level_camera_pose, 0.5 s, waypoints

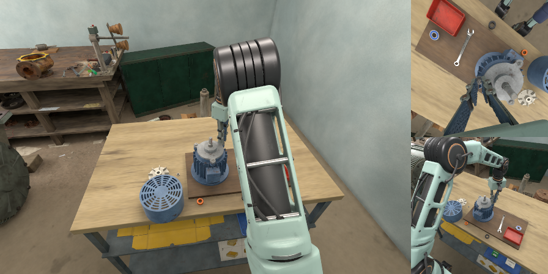R 72 531 615, 1 100 0, -52 1 -85, 12. Base. Head -7 40. Camera 709, 0 65 76, 100 0 0
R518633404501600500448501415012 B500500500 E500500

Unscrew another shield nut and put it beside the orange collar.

R518633404500600499550499413000 E500499
